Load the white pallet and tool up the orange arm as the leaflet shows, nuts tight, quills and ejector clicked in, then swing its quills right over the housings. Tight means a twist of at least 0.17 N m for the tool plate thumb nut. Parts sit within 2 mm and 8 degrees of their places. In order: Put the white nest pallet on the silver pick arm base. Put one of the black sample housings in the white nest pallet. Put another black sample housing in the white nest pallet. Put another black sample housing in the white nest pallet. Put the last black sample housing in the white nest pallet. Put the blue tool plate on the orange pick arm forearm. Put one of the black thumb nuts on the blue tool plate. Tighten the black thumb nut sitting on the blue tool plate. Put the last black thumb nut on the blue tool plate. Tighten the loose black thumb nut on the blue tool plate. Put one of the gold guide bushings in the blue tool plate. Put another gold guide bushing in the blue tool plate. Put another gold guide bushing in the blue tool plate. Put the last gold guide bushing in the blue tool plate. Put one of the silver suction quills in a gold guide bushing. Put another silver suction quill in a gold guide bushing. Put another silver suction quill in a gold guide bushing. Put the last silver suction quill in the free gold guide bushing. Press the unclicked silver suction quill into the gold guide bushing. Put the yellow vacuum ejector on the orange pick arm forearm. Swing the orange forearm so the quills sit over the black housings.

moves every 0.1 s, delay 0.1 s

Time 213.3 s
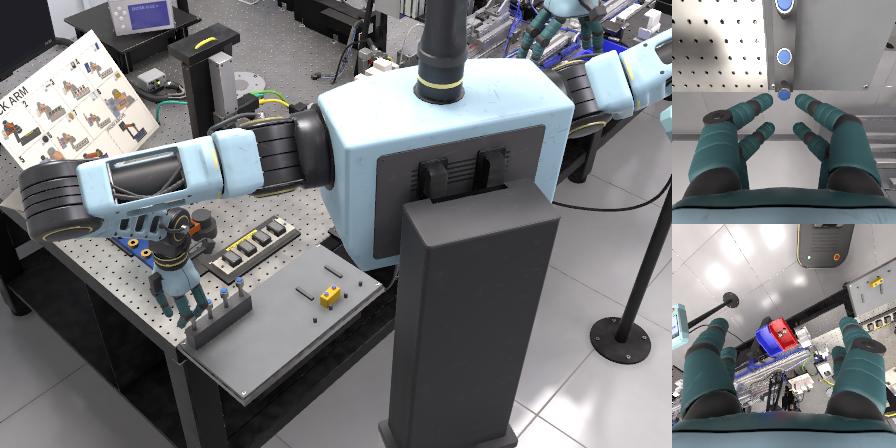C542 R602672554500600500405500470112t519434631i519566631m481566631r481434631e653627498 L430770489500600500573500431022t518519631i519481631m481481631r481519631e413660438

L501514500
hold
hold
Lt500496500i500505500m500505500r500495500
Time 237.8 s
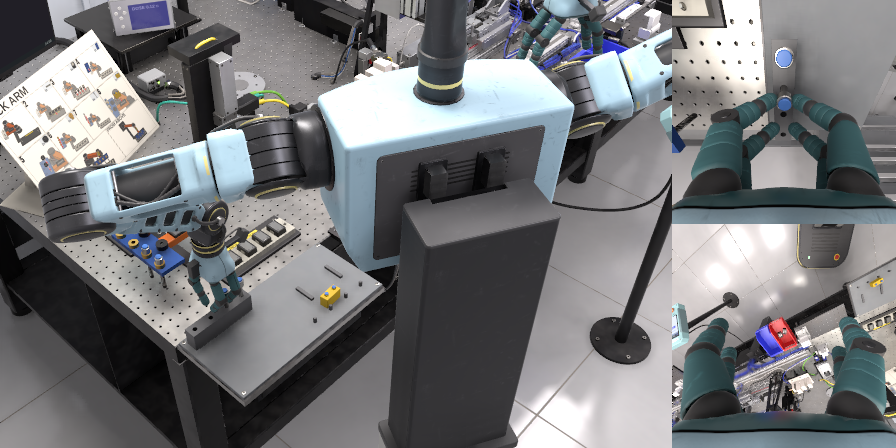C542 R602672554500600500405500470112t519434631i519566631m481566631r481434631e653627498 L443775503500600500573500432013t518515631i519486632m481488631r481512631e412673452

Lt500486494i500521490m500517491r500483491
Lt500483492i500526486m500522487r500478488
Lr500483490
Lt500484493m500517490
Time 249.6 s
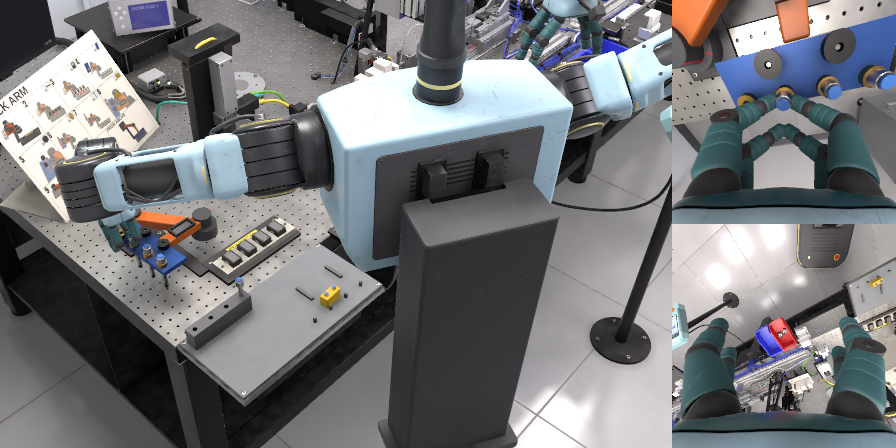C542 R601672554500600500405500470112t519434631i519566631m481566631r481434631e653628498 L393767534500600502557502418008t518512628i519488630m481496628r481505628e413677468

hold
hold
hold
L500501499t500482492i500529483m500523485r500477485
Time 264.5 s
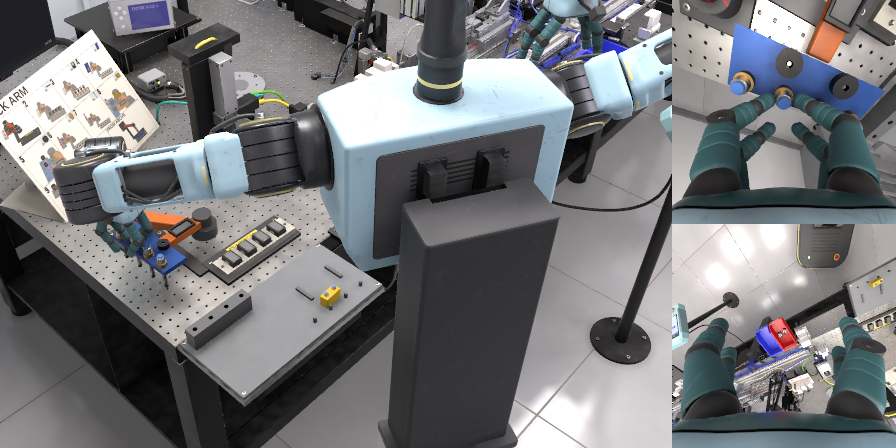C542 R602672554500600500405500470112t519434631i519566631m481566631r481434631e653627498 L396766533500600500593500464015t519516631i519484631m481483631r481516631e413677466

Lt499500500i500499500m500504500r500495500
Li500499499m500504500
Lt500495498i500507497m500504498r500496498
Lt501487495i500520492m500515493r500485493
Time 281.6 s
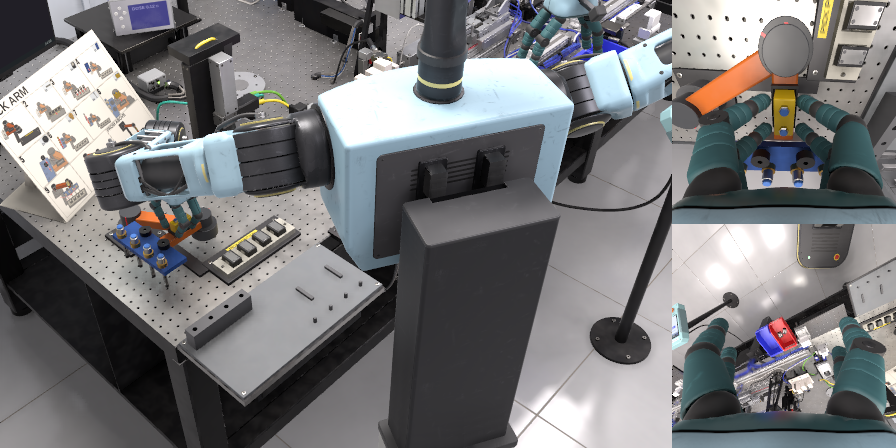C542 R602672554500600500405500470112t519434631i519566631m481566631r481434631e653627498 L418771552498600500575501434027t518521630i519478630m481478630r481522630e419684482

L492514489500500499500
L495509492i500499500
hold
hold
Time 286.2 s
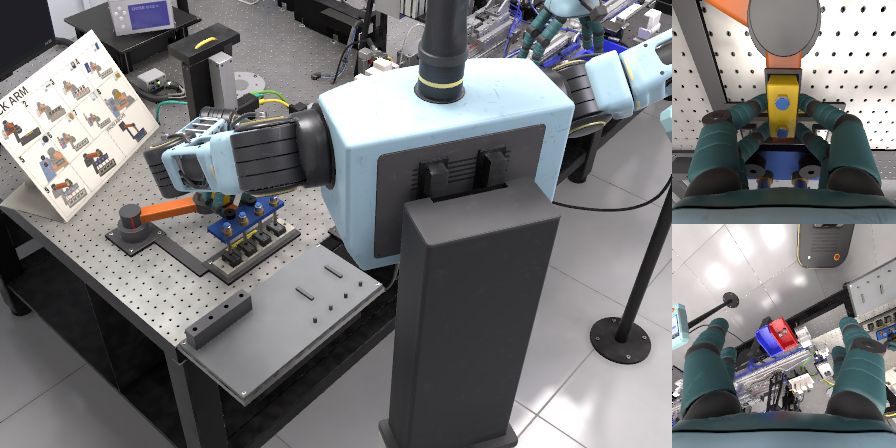C542 R602672554500600500405500470112t519434631i519566631m481566631r481434631e653627497 L442776572500600499569501573021t519518630i519481631m481480631r481517630e437693501

hold
hold
hold
hold
hold
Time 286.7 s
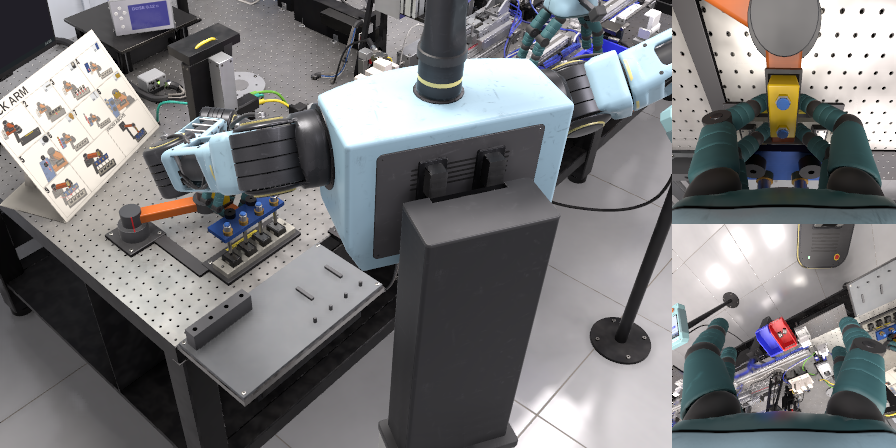C542 R602672554500600500405500470112t519434631i519566631m481566631r481434631e653627498 L442776572500600500568500573021t519518630i519481631m481480631r481517630e437693501

L499498499
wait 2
L499499499t500485494i500525489m500525489r500477490
L500499499t501500500i500501500m500500499r500499500
Lt500502500i500498500m500498500r500502500
Lt500504500i500496500m500496500r500504500
Lt500504500i500496500m500496500r500504500
L500498499t500503500m500497500
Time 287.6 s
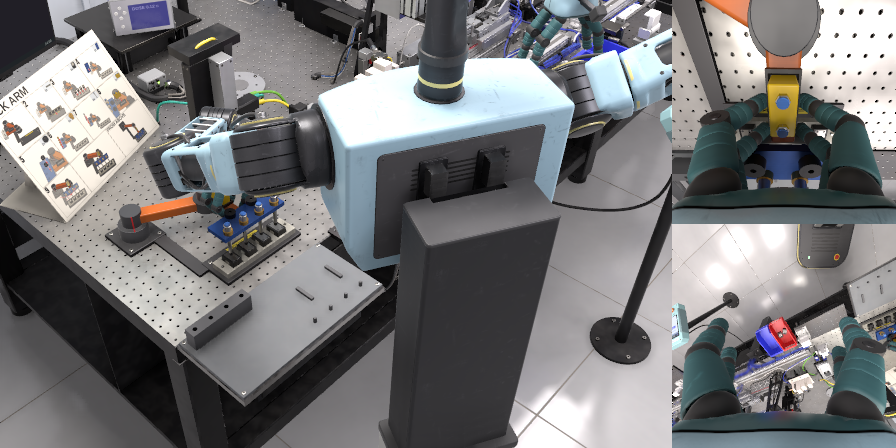C542 R602672554500600500405500470112t519434631i519566631m481566631r481434631e653627498 L442776572500600500568500573027t519521630i519477631m481477631r481520631e437693501

L500491498t500502500r500503500
L500481498t499506500i500495500m500495500r500507500
L499467498t499518501i500483500m500484500r500518500
L500455499t500518501i500483500m500483500r500518500
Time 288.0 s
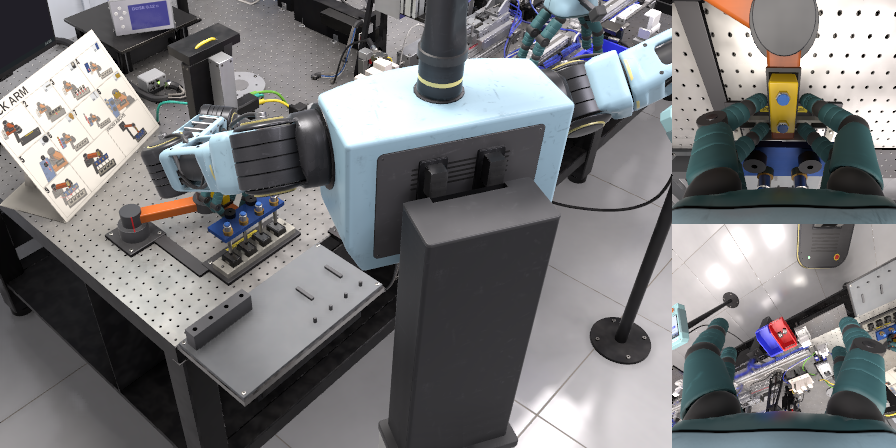C542 R602672554500600500405500470112t519434631i519566631m481566631r481434631e653627498 L442774572500600500568500573035t519525630i519474631m481474631r481525631e435692500

L499443499
L500437499
L500443499
L500456499
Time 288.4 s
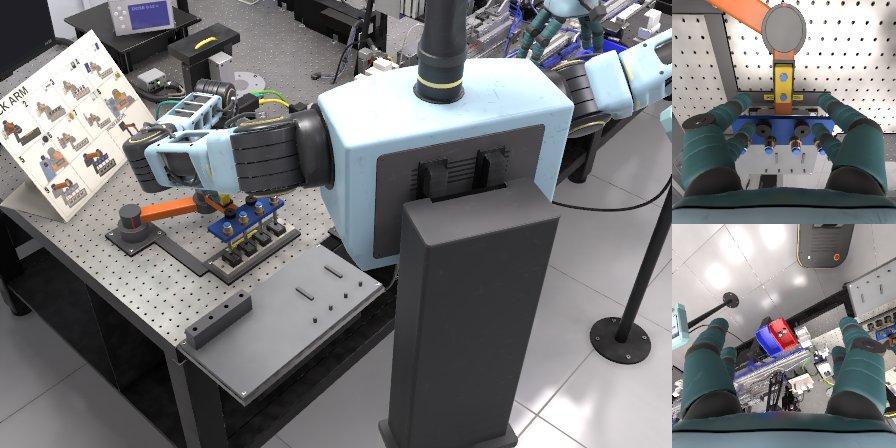C542 R602672554500600500405500470112t519434631i519566631m481566631r481434631e653627498 L442757572500600501568500573068t519542631i519458631m481458631r481542631e429686497

L500473498
hold
hold
hold
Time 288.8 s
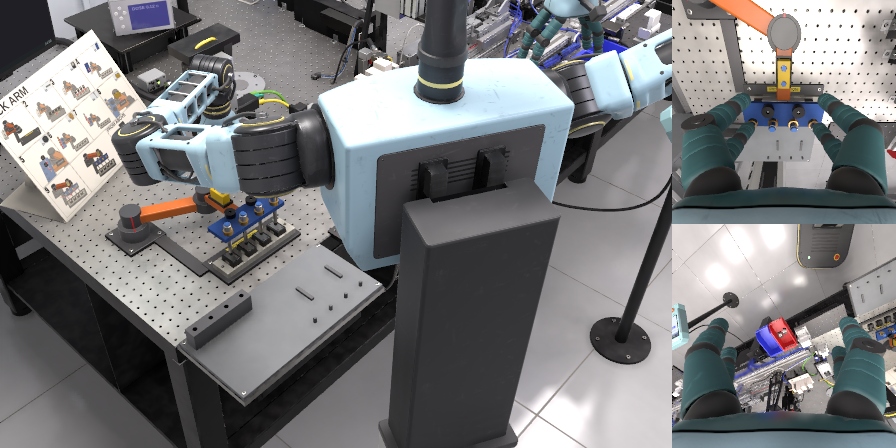C542 R602672554500600500405500470112t519434631i519566631m481566631r481434631e653627498 L442746572500600500568500573069t519543631i519458631m481457631r481542631e427682497

hold
hold
hold
hold
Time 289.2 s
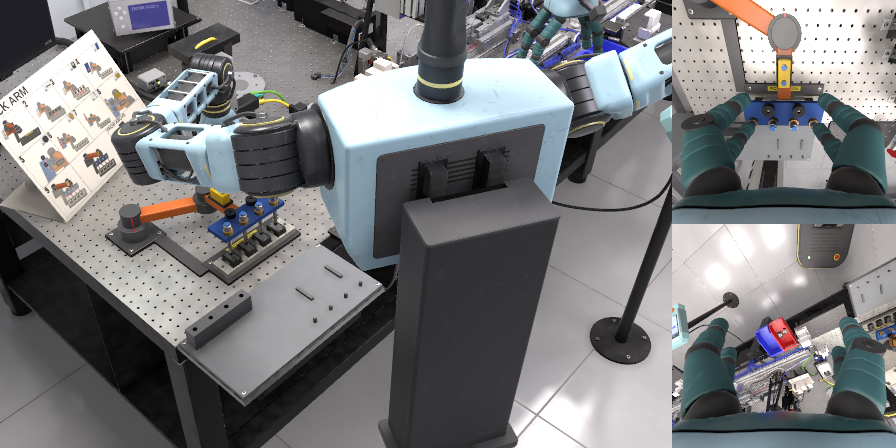C542 R602672554500600500405500470112t519434631i519566631m481566631r481434631e653627498 L442746572500600500568500573069t519543631i519458631m481457631r481542631e427682497

hold
hold
hold
hold
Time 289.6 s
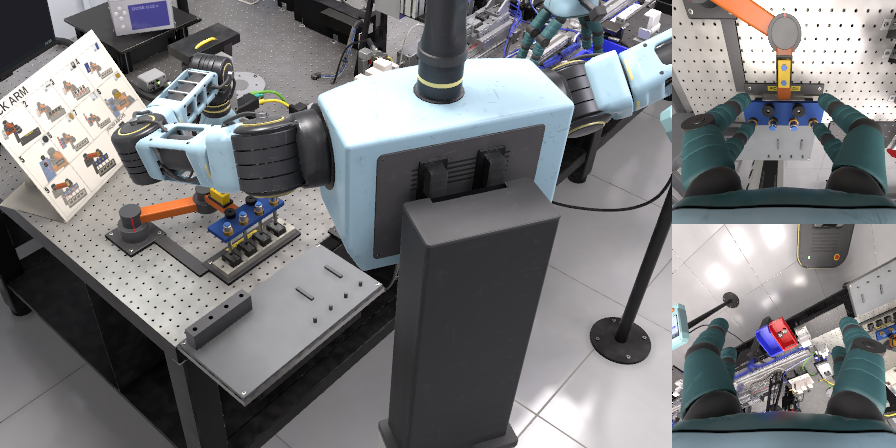C542 R602672554500600500405500470112t519434631i519566631m481566631r481434631e653627498 L442746572500600500568500573069t519543631i519458631m481457631r481542631e427682497

done
